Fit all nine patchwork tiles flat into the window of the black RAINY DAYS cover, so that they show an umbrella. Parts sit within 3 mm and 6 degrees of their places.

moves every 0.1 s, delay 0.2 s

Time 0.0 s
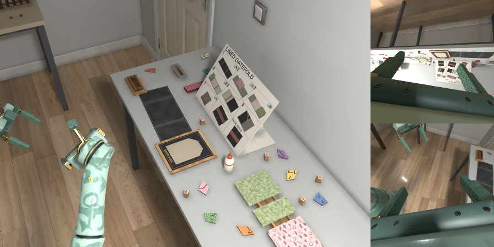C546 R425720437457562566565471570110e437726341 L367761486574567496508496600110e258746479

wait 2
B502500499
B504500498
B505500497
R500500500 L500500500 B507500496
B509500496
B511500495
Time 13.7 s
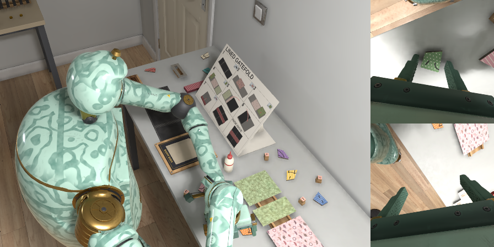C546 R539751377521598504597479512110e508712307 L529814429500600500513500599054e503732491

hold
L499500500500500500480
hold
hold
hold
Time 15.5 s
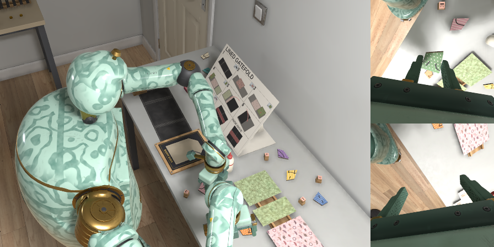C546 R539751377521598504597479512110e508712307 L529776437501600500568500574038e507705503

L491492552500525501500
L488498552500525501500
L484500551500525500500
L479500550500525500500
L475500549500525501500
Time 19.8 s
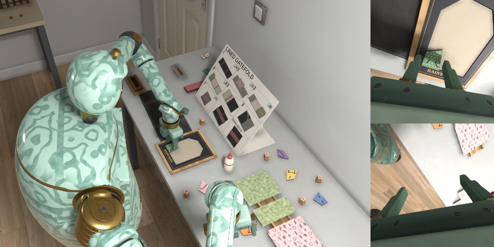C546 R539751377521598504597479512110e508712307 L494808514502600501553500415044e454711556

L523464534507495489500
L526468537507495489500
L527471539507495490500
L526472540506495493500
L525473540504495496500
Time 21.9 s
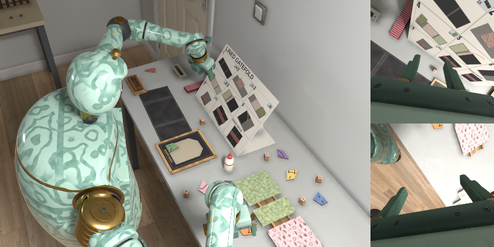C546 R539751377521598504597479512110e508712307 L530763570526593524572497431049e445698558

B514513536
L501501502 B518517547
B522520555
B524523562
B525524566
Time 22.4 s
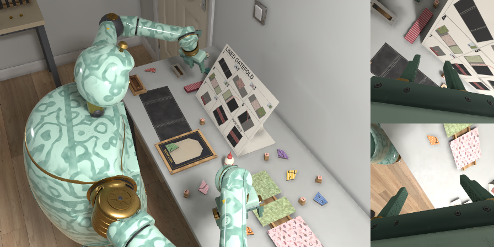C546 R547751394521598506595479521110e523712321 L519762585524593526579497438049e435698565

B526525567
B526525566
B524523562
B522520556
B519517548
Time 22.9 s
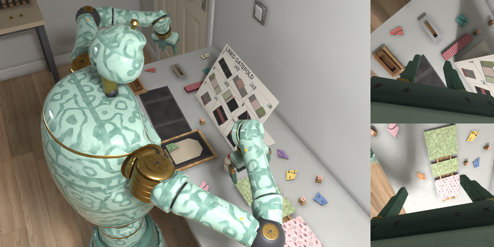C546 R560751438519598510588479543110e554712361 L487762617517593531591497459049e410698578

B514513536
B510509524
B505504512
hold
hold
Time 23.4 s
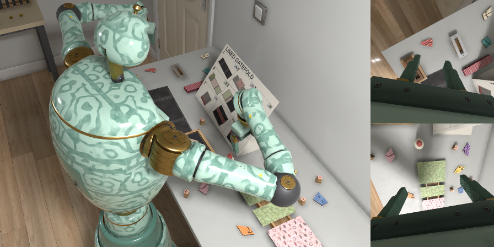C546 R562751468517598513580479557110e568712391 L462763634512594533596497474049e393698582

hold
hold
hold
R500503499 L500502499e500505500
R500509499e502504500 L500508499e499514501
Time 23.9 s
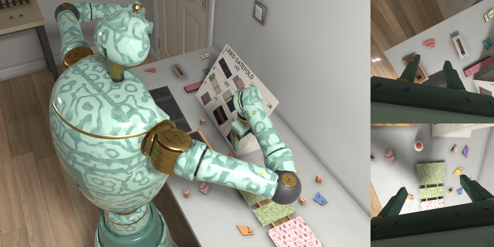C546 R562751469517598513579479557110e569712393 L461763634512593534597497474049e392698582

R500516500e503510500 L500517500e499523501
R501521501e504516501 L500523501e499528501
R500526500e504520500 L500527500e499530502
R500527500e504522501 L500527500e499531502
R500525500500500501500e504522501 L500525500e500529502
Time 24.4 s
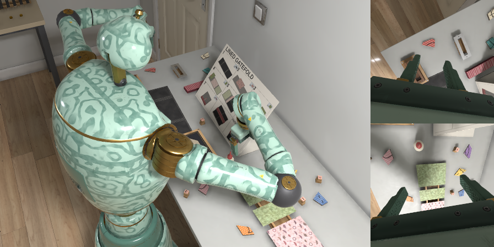C546 R562758469517598513579479557110e570716392 L462769634512594533597497474049e392706583

R500522500e504521501 L499522500e499527502
R500522499e504521501 L499522500500500500500e499526501
R500521499e505521502 L500522499e500526502
R500523500e505522502 L500523499e500526502
R500523500e505523503 L500522500e499526501
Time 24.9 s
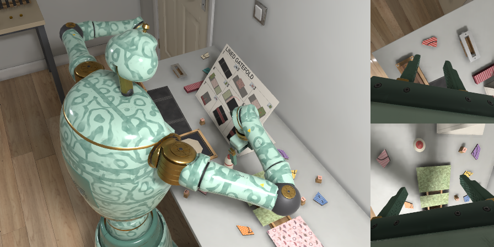C546 R562771469516598513579479557110e572728393 L462783634511594533597497474049e391721584

R499522499e505523502 L500522500e499527501
R499521499e505522502 L500520499e499526501
R499518499e506520503 L499517500e498524501
R499511499500500499500e505515503 L499511500e498519501
Le499510500
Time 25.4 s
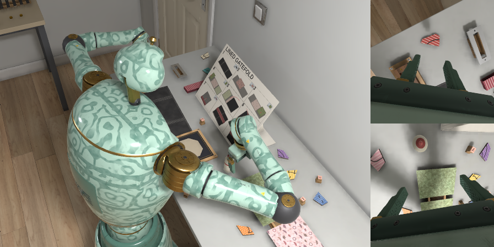C546 R562784469516598513579479557110e575740393 L462795634511594533597497474049e391735584

L499499499
hold
hold
hold
L501502502498494498500
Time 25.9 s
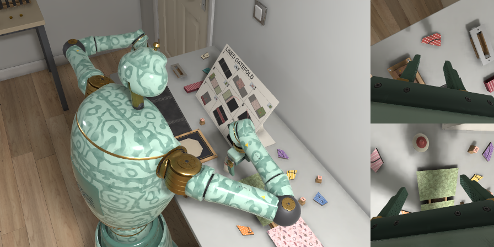C546 R562786469517598513579478557110e576744394 L461797634512593534597497474049e390740584

L501503504496487496500
L502504507495479495500
L503505510496474493500
L504505512498471491500
L503505512500471491500
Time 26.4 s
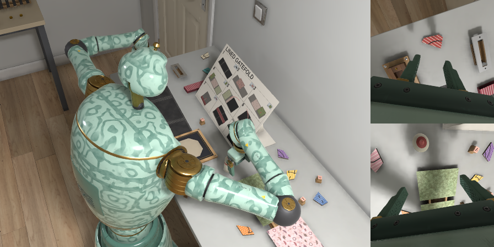C546 R562786469517598513579479557110e576744394 L462799636510595531599492492049e392741585

L503506512500471490500
L504506512500471489500
L503507511498472490500
L502507509495472492500
L502508507491473494500
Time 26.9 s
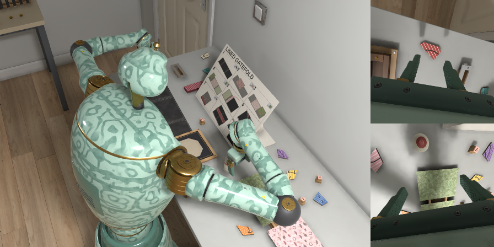C546 R562786469517598513579479557110e576744394 L464802642510594533586475544049e396744587

L502509506487474496500
L502509504484474498500
L501508503484475500500
L500508501486477502500
L500508500488479502500
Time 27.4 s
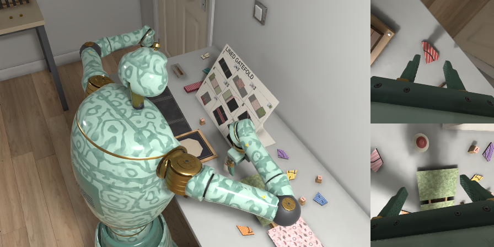C546 R562786469517598513579479557110e576744394 L466807646505598518551482584049e407748590

L499508500493485502500
L499508500497493501500
hold
hold
L500499500501500500500
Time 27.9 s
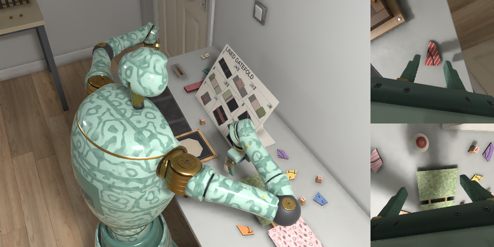C546 R562786469517598513579479557110e576744394 L466811646500600500522500597049e418750592

hold
hold
hold
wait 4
L499502502
L500505503
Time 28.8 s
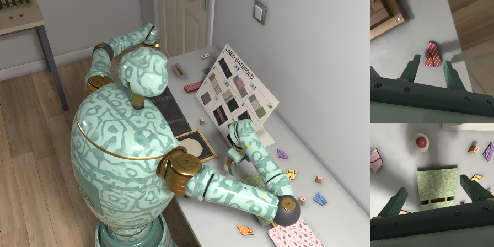C546 R562786469517598513579479557110e576744394 L466812646500600500522500598049e418750592

L500507502
L500506501
L499505500
L500503499
hold
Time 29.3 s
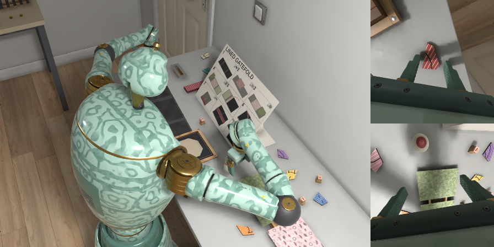C546 R562786469517598513579479557110e576744394 L466815648500600500522500598049e419751592

L500500500
L499500500500500500480
hold
hold
hold
hold
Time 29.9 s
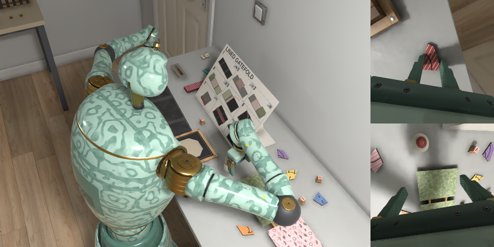C546 R562786469517598513579479557110e576744394 L466815647500600500522500598033e419752592

L500499500500500500496
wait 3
L500489499500502500500
L501478497501504500500
L505473490505509499500
L509474482509513497500
L511480476511514497500
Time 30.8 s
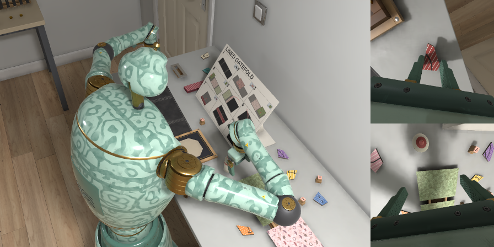C546 R562786469517598513579479557110e576744394 L466809647500600502526498596033e418750592

L512487474512514497500
L514492473512514497500
L514494471511514497500
L516495466510515498500
L517497462507516499500
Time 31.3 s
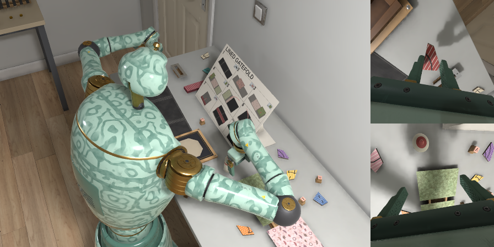C546 R562786469517598513579479557110e576744394 L472801634508597523549476584033e403746590

L518499458503517501500
L518500456500518503500
L518500455499519503500
L518500454499519503500
L518500454500519503500
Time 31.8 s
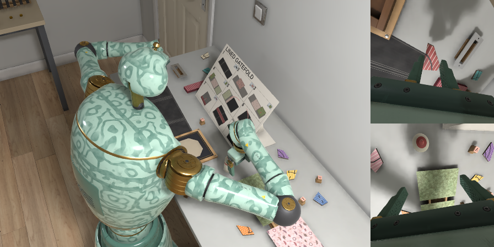C546 R562786469517598513579479557110e576744394 L481800613515595528572470562033e400746588

L519500455499519503500
L518500455499519503500
L517500455498519504500
L517499455498518504500
L518500455498518504500
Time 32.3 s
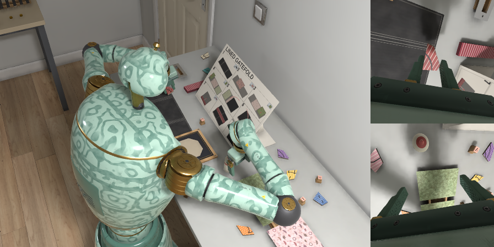C546 R562786469517598513579479557110e576744394 L490801589519596522591474533033e407748590

L517500456498519503500
L517500456498519503500
L517499455498519503500
L517499455499518502500
L517500455499518501500
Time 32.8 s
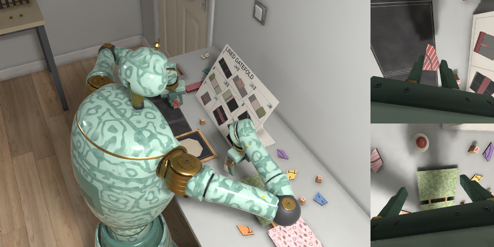C546 R562786469517598513579479557110e576744394 L499801565518597513598481501033e424751592

L517500455499519501500
L518499455500519500500
L518499455500519500500
L517500456500519500500
L516500456500519502500
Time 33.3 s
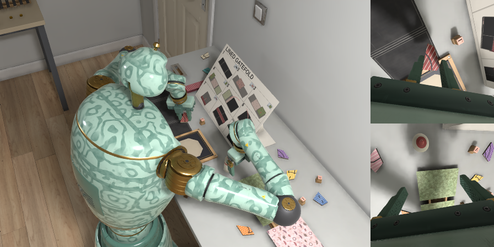C546 R562786469517598513579479557110e576744394 L509801541520598507593484467033e445753590

L515501458499518505500e542502480
L513502460499517507500e541502477
L512505463499516509500e539501475
L511507465499515510500
L510512469500514508500
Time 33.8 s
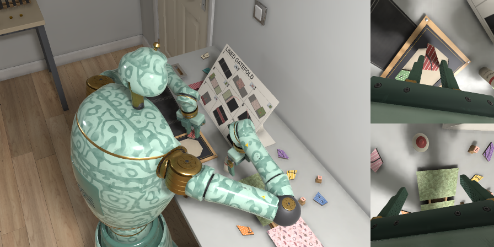C546 R562787469517598513579479557110e576744394 L516802518512599501578491438033e468753580

L508516475500513506500
L504516485500510503500
L501513494499505501500
L500508499
hold
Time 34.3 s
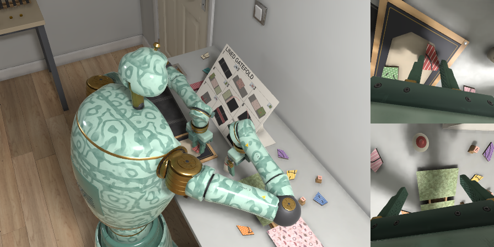C546 R562786469517598513579479557110e576744394 L520809505500600500563500422033e483754568

hold
hold
L497502500501500499500
L496504500502500498500
L497505500
L499504499
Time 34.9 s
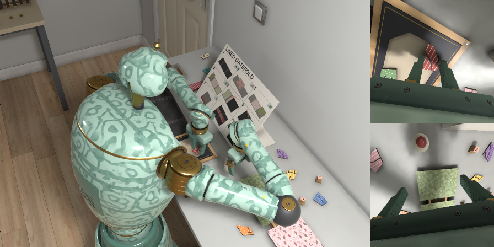C546 R562786469517598513579479557110e576744394 L520811505500600499563500422033e482756568

L502503499
L503501499
L502500499
hold
hold
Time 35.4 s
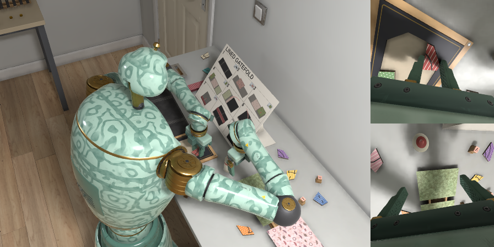C546 R562786469517598513579479557110e576744394 L520813505501600501563500422033e483756567

R510502497500500501460 L500500500500500500510
R522504494499500502460 L500498500500500500527
R535506490498500501460 L499488501500498500500
R544508488498500499476 L496478504500495499500e497491506
R549509487499500495500 L487474515500490496500e485492517
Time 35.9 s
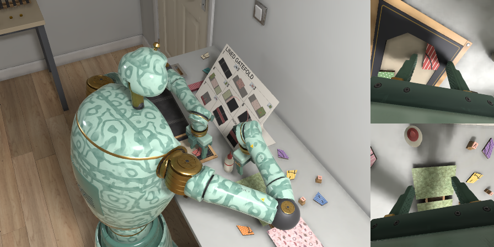C546 R568788467515598512580481557068e575744391 L520812505501600501563500422060e483756567

R551509487500500492500 L478476526499486494500e470494528
R551508487501500491500 L472482535499484493500e459497533
R551508487501500491500 L468489538499483495500
R551509487499500493500 L466494539500482499500
R550509487498500497500 L464497540499482504500
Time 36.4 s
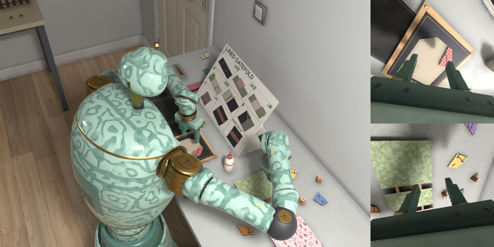C546 R595792460524596511577474558053e571743383 L511801517510599500578492438060e472753578

R548510487497500503500 L464498540499482507500
R546511487496500508500 L464498539499483508500e449497516
R544512487496500512500 L464498540499482506500
R541513488495500515500 L464498540499482504500
R536517489495500514500 L465498538499483503500
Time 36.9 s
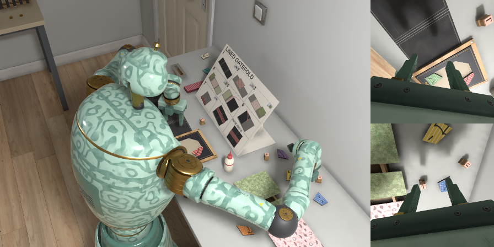C546 R621798453520598506578480559053e572744385 L493799538503600501594497466060e445751590

R530520491496500510500 L470499533500485502500
R518519494498500506500 L478499524500489501500
R507514498499500502500 L487499515500494500500
R501507500 L494499507500497500500
hold
